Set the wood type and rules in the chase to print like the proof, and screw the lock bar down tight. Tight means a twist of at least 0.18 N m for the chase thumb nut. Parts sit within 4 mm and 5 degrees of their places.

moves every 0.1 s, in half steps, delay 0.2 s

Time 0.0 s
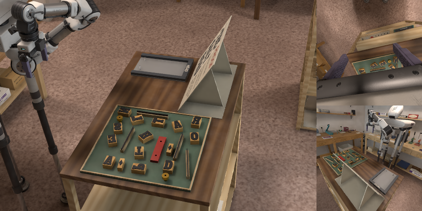C538 R377732613500600501530500595110e417710685

hold
B504498500
B514492501
B527485502
B539478503
B547474503
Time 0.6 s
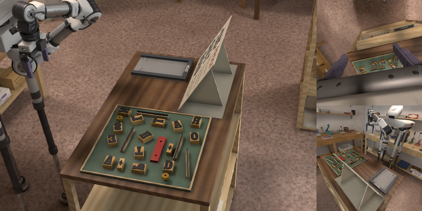C538 R379732611500600500530500596110e419710683

B550472504
B549473504
B543476503
B533481502
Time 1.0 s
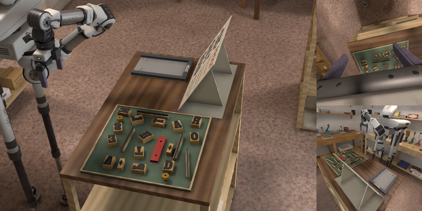C538 R396732594500600501529500596110e434710669

B521488501
hold
hold
hold
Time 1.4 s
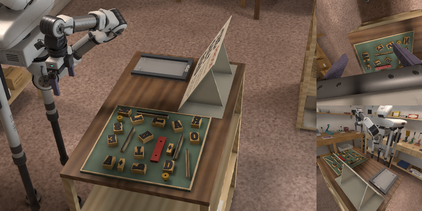C538 R407733584499600501528499596110e446710657

hold
hold
hold
hold
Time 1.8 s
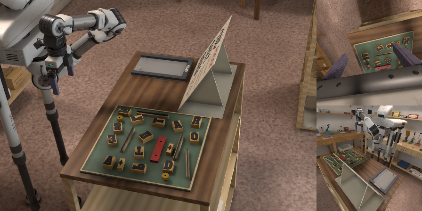C538 R407732585500600501528500596110e446710657

R504504503
R514510506500500500460
R533524517500500500460
R554540527500500500460
R578560539e516560568
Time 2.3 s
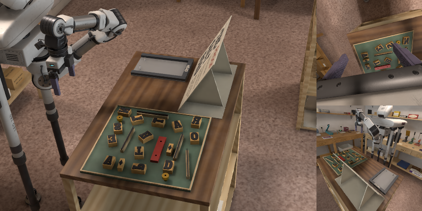C538 R408733585500600501528500596110e446711658

R598574549500500500460e496552598
R609582557499500498460e479544614
R615586561499500498460e465534609
R617588560500498500461e457524598
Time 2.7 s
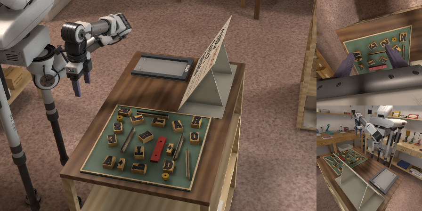C538 R424746593499600500528500596070e449722672

R617588560e463528579
R617588560501500497500e469528563
R617588560e473524549
R615584559e485536537
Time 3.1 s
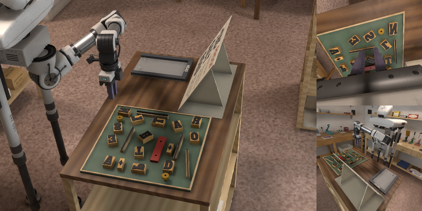C538 R448765607499600500528500596018e441729693

R608578555e496546524
R589566545
R565548532
R538526519
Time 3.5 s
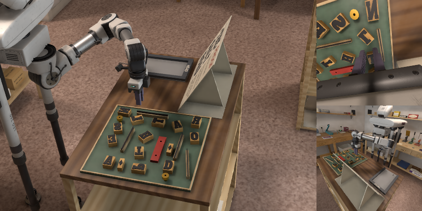C538 R472783619499600500528500596018e438737701

R520512508
R508504503
hold
hold
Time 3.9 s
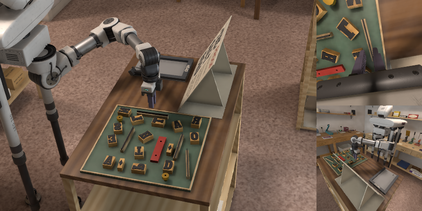C538 R481790624499600500528500596018e438742702

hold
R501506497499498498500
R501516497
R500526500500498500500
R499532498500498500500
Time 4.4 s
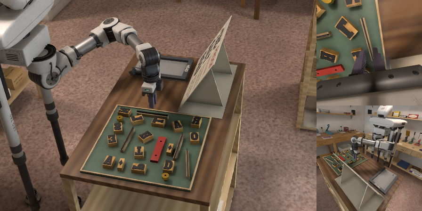C538 R481791624500600500527500596018e438742703

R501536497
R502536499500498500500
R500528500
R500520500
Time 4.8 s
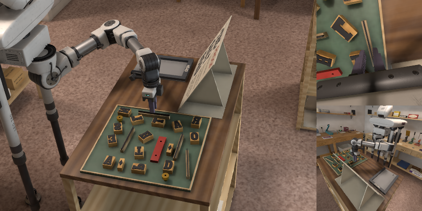C538 R481797624501600500526500596018e438745703

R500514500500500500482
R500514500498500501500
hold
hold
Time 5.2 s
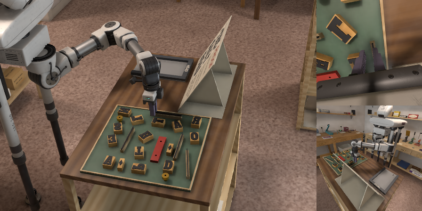C538 R482800624501600500526499597018e439747703

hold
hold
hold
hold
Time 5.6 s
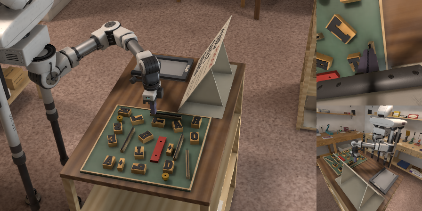C538 R482800624501600500526500597000e439747703

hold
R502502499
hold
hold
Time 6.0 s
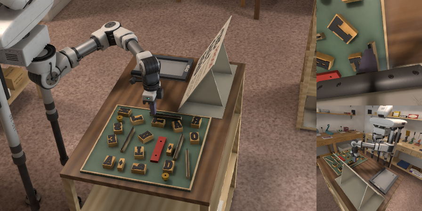C538 R481800623501600499526501597000e439747703

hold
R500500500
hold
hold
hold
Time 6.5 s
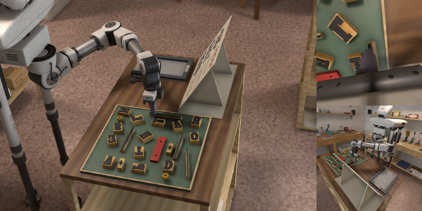C538 R482800623500600499526501597000e439747703

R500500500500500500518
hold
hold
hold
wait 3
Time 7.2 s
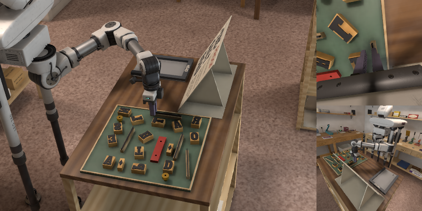C538 R481800623500600499526500597018e439747703

hold
R499500503
R498490505
R499476503
R500470500
R500474500
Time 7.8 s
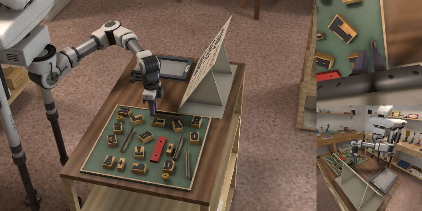C538 R481798624500600499526501597018e438746703

R498482501501502502500
R500492500
hold
hold
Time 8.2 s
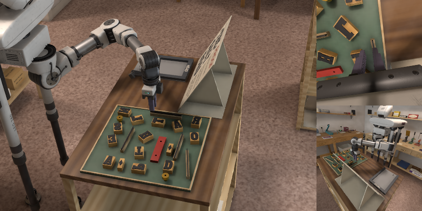C538 R481794624500600500526500596018e438744703

hold
R504500500
R513498498
R530498496
R547498495500502500500
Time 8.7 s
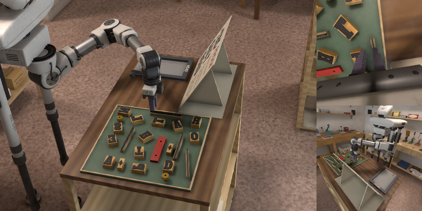C538 R482794624500600500526500596018e438744703

R554500496500504500500
R552502496
R537502497501502497500
R519502497
